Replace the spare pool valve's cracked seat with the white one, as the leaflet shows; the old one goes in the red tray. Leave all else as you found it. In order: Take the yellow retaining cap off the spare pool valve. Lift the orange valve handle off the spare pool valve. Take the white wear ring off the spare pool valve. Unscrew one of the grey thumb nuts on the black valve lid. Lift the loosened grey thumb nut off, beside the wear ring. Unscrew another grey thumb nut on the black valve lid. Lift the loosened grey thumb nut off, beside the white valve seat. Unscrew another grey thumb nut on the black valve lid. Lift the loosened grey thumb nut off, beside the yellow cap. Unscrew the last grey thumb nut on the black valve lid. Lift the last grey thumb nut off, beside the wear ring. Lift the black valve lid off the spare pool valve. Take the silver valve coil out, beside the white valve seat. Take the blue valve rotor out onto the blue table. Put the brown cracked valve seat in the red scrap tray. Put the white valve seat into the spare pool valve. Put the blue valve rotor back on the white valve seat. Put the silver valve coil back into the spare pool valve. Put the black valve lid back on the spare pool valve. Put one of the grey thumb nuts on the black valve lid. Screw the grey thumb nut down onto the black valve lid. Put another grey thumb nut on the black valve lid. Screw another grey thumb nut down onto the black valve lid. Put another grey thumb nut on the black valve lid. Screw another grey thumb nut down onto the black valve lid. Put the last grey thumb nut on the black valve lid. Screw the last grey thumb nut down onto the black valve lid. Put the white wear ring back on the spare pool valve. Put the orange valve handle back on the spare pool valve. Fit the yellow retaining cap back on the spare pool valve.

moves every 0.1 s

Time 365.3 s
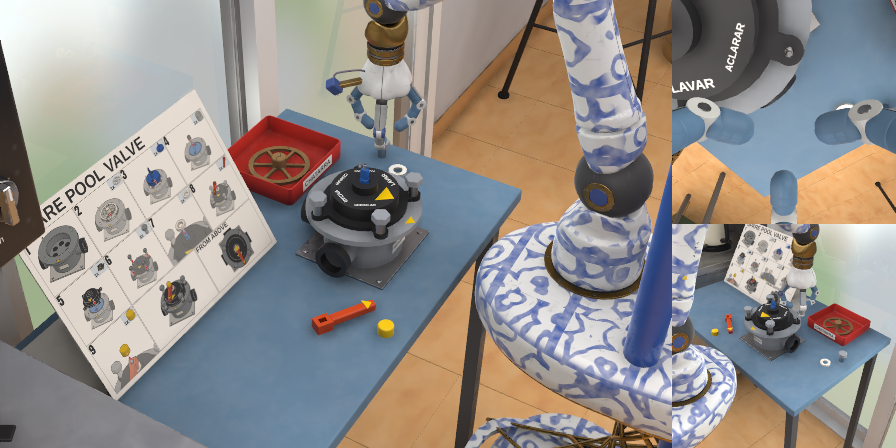C540 R518761616500600499507501600041t500472633i525514633m475514633e577659572

R502518548501461500500
R503520547501461500500
R503522546500460500500
R502524545500461500500
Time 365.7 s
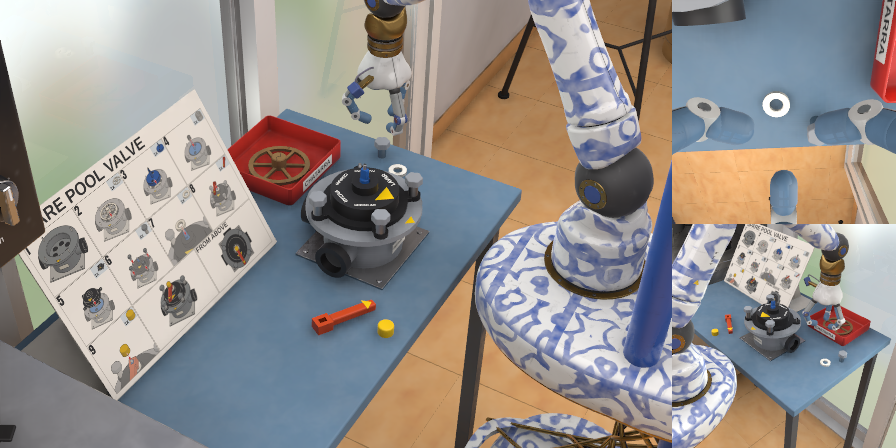C540 R519770637501600499450501586041t500472633i525514633m475514633e571666586

R502527543501462501500
R502529537501466501500
R501529530501472500500
R500525519501480500500
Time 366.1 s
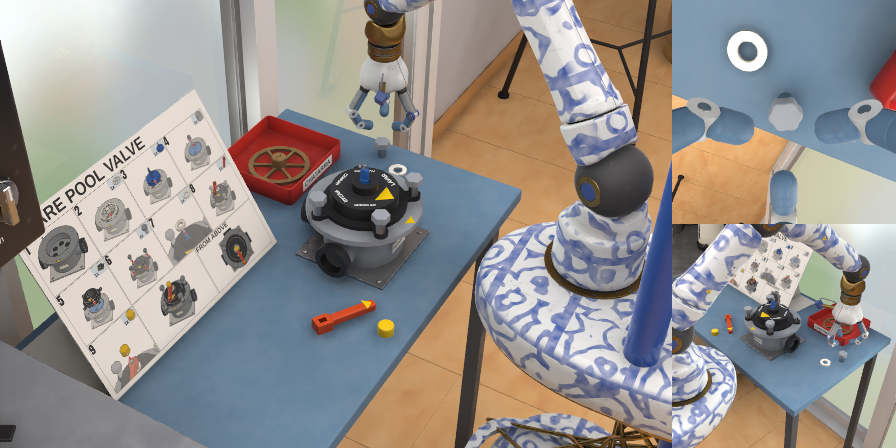C540 R519783652501600500416501555041t500472633i525514633m475514633e568676601

R500518509500488500500
R501509502
hold
R500500499501500501500
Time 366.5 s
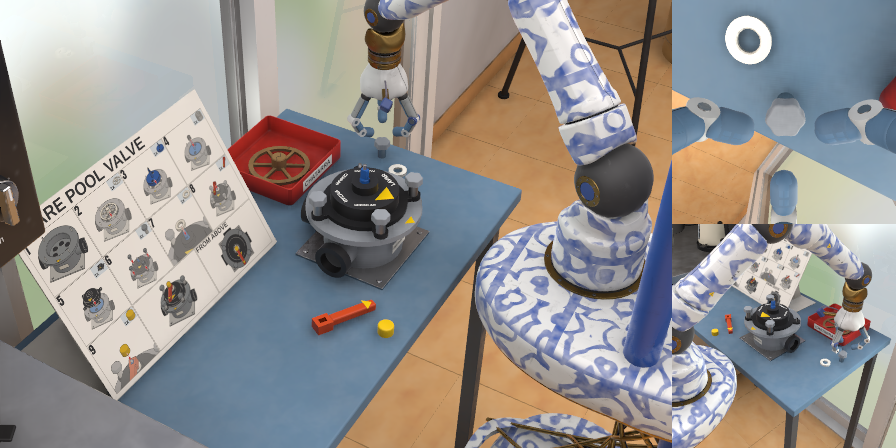C540 R520786653500600500412501548041t500472633i525514633m475514633e567679604

hold
R499499500500500500500
hold
R500500500
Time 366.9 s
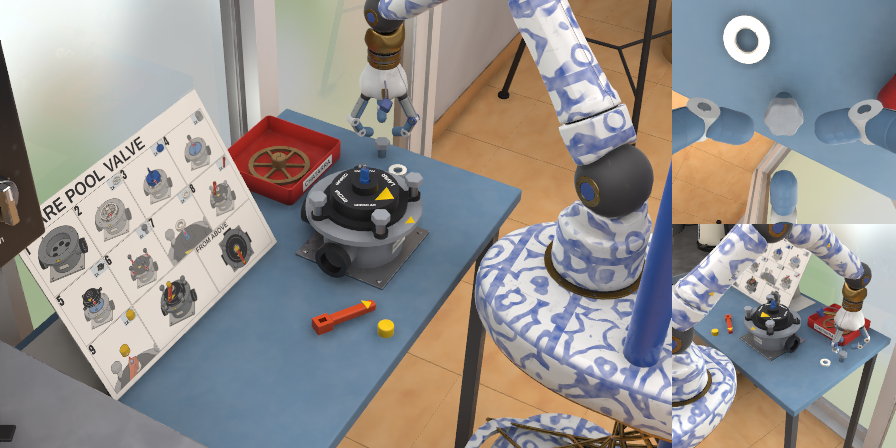C540 R519786653500600500412500548041t500472633i525514633m475514633e567679604

hold
R500506500
R499512501
R499515501
